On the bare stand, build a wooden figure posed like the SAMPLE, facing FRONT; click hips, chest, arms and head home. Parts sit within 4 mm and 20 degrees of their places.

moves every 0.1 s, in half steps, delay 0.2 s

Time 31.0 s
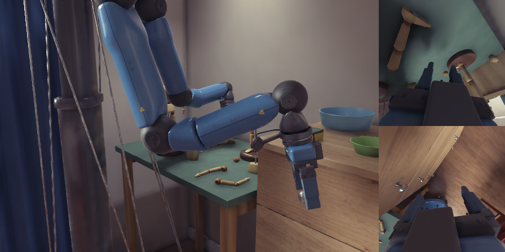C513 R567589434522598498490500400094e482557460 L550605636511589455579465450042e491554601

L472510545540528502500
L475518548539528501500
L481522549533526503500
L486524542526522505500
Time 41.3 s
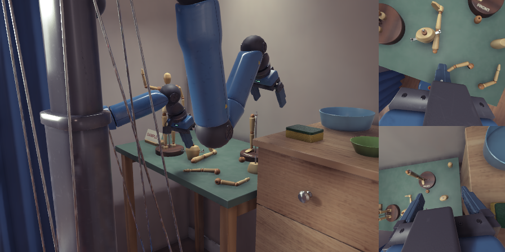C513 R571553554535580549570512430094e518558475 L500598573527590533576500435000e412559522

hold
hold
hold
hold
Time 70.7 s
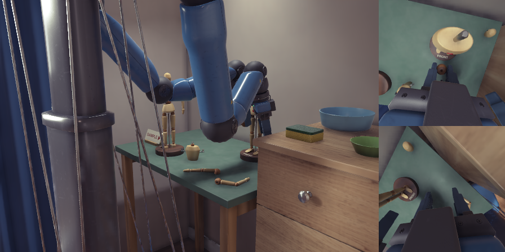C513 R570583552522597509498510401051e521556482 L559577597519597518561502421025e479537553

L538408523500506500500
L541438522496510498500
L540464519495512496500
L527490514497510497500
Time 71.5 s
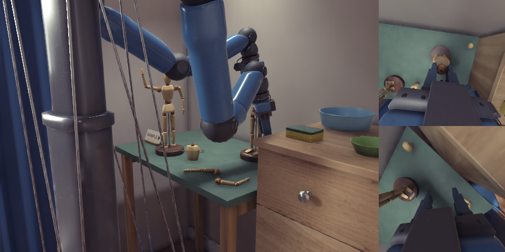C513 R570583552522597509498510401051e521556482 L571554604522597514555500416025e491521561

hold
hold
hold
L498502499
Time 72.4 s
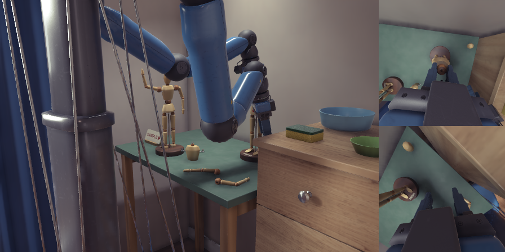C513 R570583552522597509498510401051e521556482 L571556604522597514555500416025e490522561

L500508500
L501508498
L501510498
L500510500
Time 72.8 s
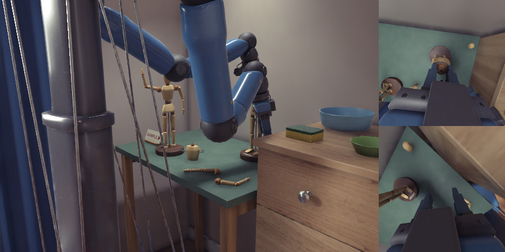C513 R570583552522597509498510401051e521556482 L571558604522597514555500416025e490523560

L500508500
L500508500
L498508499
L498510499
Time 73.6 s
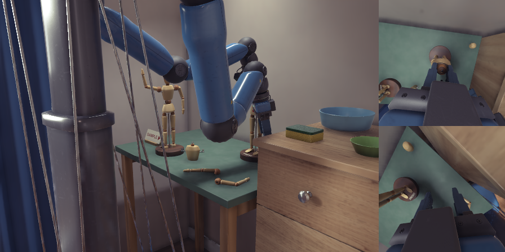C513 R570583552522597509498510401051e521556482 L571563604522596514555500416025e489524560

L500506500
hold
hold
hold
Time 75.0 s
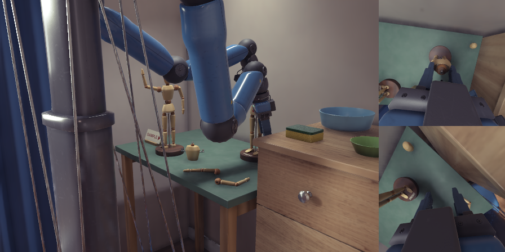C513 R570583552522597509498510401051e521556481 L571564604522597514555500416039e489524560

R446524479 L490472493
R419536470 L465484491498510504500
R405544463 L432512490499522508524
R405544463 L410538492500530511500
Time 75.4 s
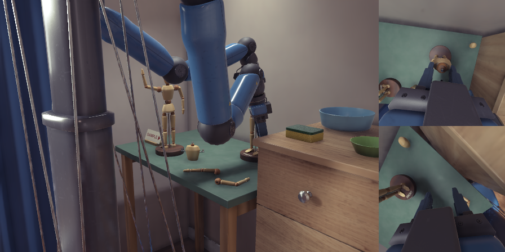C513 R562587549522597509498510401051e515559474 L570561603522597514554500416039e487526560

R412540467 L402554495498534510500
R432532475 L399562496497536512500
R455522483 L402562495498538514500
R476512490 L402562495499536513500
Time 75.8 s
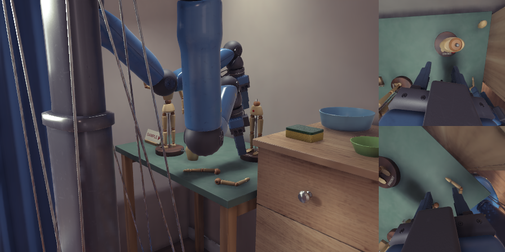C513 R542597541522597509498510401051e508560460 L550570602517598508532502405063e473540557

R491504496 L400562494497536512500
L398562493497536512500
L401560497499536513500
R500500500 L412554497499532513500
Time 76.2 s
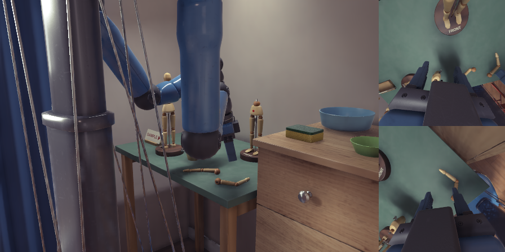C513 R537599539522597509498510401051e508560458 L528584601510599503504502400063e459549553

L427544497498526510500
L444534498499520506500
L464522498500514504500
L477514499500508504500
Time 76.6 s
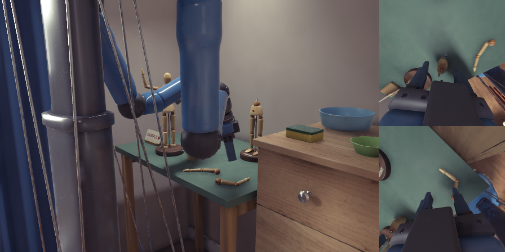C513 R537599539522597509498510401051e508560458 L509595600502600500481501402063e448554548

L483510499498504504500
L491506501499502502500
L498502499500502500500
hold
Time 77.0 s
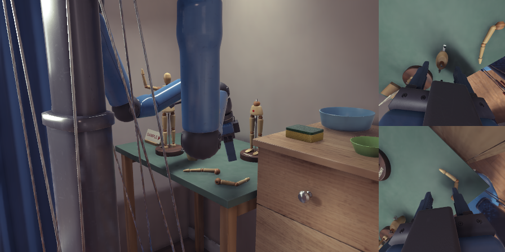C513 R537599539522597509498510401051e508560458 L504598600500600500475500403063e446555547

L500498500
hold
L500516500
L502542501
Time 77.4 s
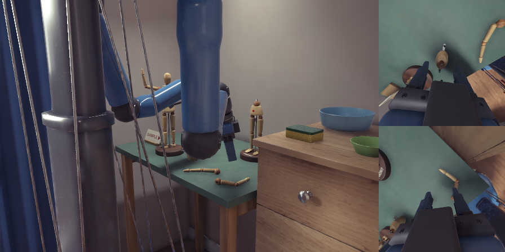C513 R537599539522597509498510401051e508560458 L504598600500600500475500403063e446555547

L501554498
L501554498
L500544500
L498530499500500500460
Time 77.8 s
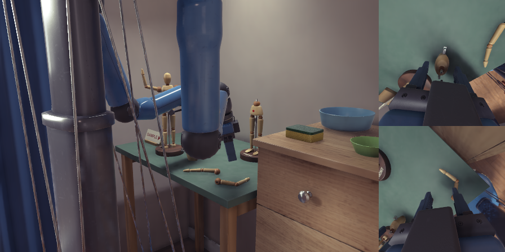C513 R537599539522597509498510401051e508560458 L504609600500600500475500403063e446556546

L498518499500500500460
L500512500500500500460
L500506500
hold
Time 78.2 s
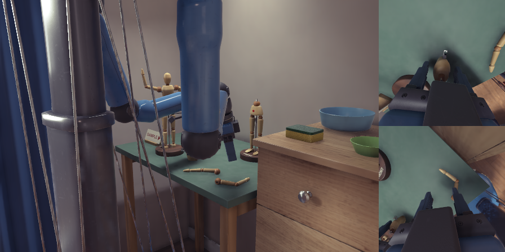C513 R537599539522597509498510401051e508560458 L504614600500600499475499403063e445556546

L500500500500500500460
L500500500500500500490
L500500500501500498490
L500500500501500498490
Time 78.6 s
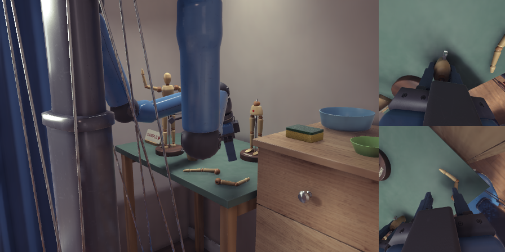C513 R537599539522597509498510401051e508560458 L504614600500600499475499403038e445556546

hold
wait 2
L501478498
L508454497500496500500
L535440485500482500500
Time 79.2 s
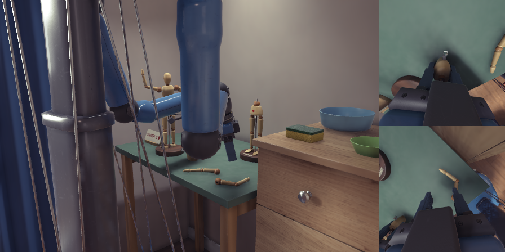C513 R537599539522597509498510401051e508560458 L504614600500600500475500403038e445556546

L565432469499468502500
L585432460499458502500
L595434456500452500500
L600436456500450500500
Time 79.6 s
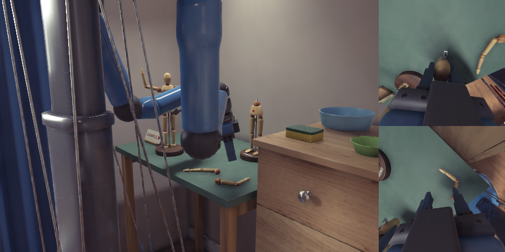C513 R537599539522597509498510401051e508560458 L514600595500600500492500400038e453553548

L598434455500450500500
L596434454500450500500
L598434455499450497500
L598434455499450497500
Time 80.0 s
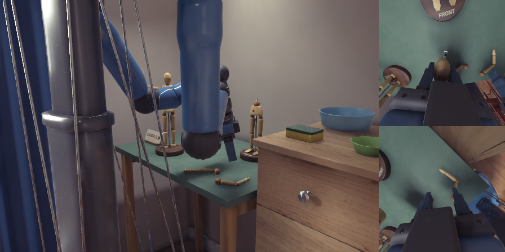C513 R537599539522597509498510401051e508560458 L536586585499600500530501404038e470545549

L597436457500450500500
L589438464500450500500
L578440475501448498500
L560448491501448498500
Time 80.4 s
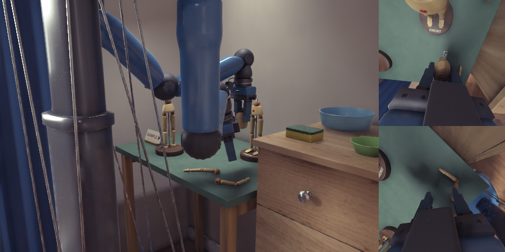C513 R537599539522597509498510401051e508560458 L557572575499600500563501423038e487531549

L545456506498448499500
L526464524498448499500
L512470538501448498500
L504474545501448498500
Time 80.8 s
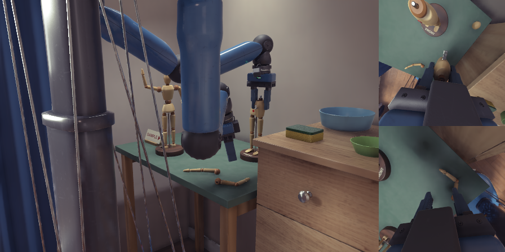C513 R537599539522597509498510401051e508560458 L570561574499600500589500454038e497519551

L501474548500448500500
L498474549500448500500
L499476548500448500500
L499476548500450500500
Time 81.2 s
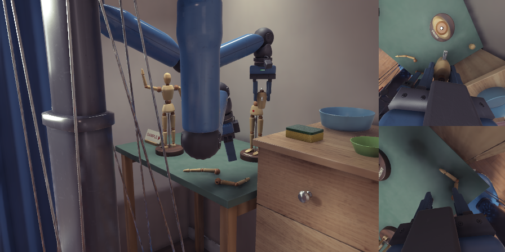C513 R537599539522597509498510401051e508560458 L571555585500600500600500492038e499512557

L499474548502450501500
L498476549502448501500
L500476546501452498500
L501480538501460498500
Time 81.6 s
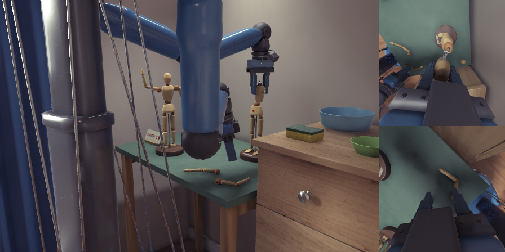C513 R537599539522597509498510401051e508560458 L571550595499600500595500532038e500504563

L501488529500470500500
L499500517500480500500
L501508509500490500500
L498512504500496500500
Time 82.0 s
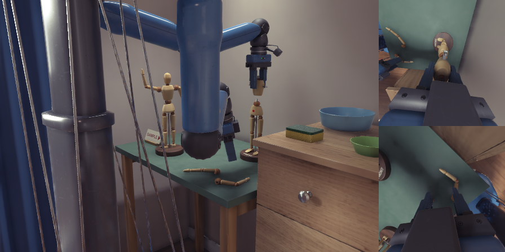C513 R537599539522597509498510401051e508560458 L571547603500600500582500557038e501498567

L500508500
L501506498
hold
hold
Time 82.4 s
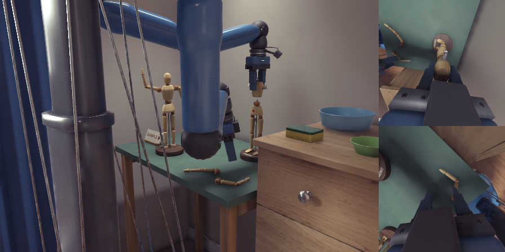C513 R537599539522597509498510401051e508560458 L571549604500600500580500559038e501498567

hold
L498500499
L498502499502502501500
L498506499
L500510500
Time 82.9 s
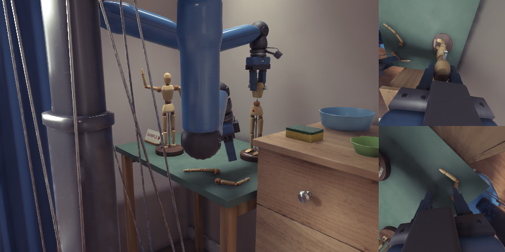C513 R537599539522597509498510401051e508560458 L571550604500600500581500559038e501499567

L500510500
L500508500
L498510499
L498510499
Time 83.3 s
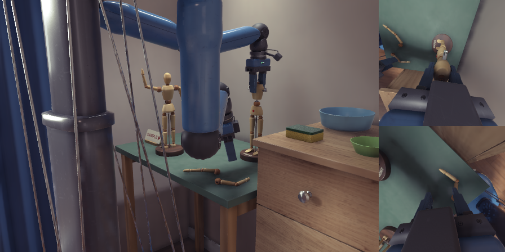C513 R537599539522597509498510401051e508560458 L571552604500600501581500559038e501499566

L500510500
L500510500
L498512499
L500518500500502500500
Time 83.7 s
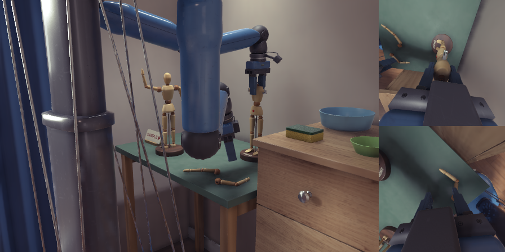C513 R537599539522597509498510401051e508560458 L571553604500600501581500559038e500499566

L500522500
L502502501500500500500
hold
hold
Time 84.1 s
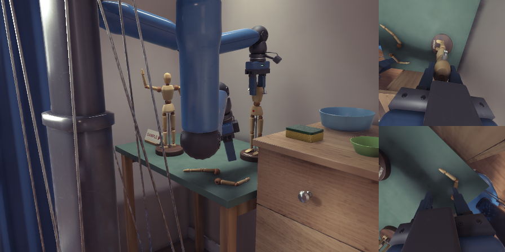C513 R537599539522597509498510401051e508560458 L571554604500600501581499558038e500500566

hold
hold
hold
L500502500500500500513
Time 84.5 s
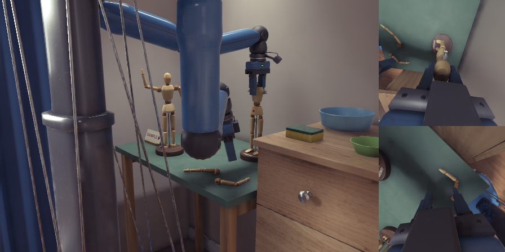C513 R537599539522597509498510401051e508560458 L571554604500600501581499559038e500500566

hold
hold
hold
hold
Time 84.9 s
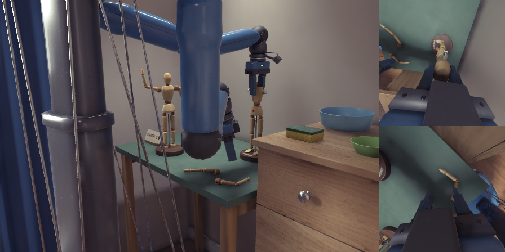C513 R537599539522597509498510401051e508560458 L571554604500600501581499559038e500500566

hold
R500500500500500500487 L500496500
R485510515501506509500 L499482497
R464524539499512522500 L501462498
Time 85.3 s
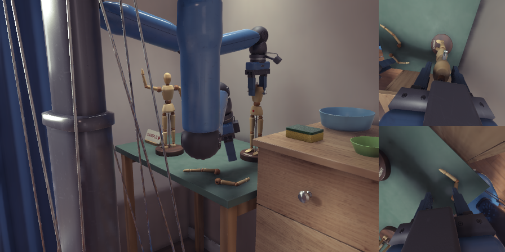C513 R537599539522597509498510401051e508560458 L571554604500600501581499558051e500500566

R446536560497518533500 L500440500
R437544571498522540500 L499424502
R440540568499520539500 L499430502
R449532557499518532500 L500444500
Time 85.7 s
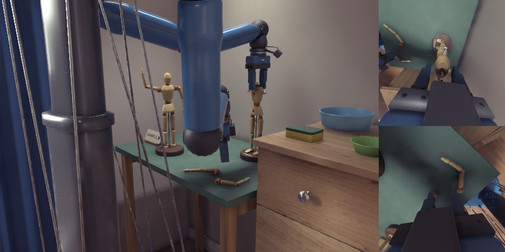C513 R529605549504600506485507401038e510560470 L571544604500600501581499558051e501498567

R462522542500514524500 L499468497
R475516528499508517500
R484510517500506511500 L501498498
R490506513501504507500
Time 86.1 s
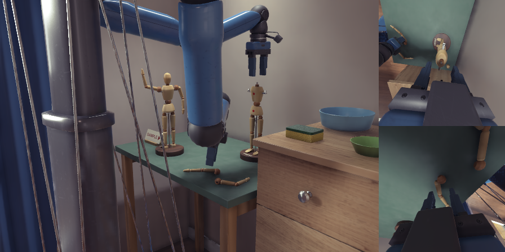C513 R519612561484598506472501404038e512558480 L571534604500600501581499558051e502494567

R494502508
L498500499
hold
hold
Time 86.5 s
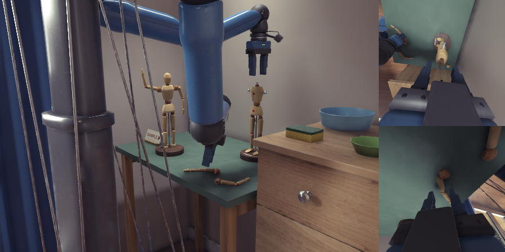C513 R517613563479598506470500405038e512557481 L571534604500600501581499558051e502494567

R496516500499500502500
R491530501
R493528501
R496520500500500500462
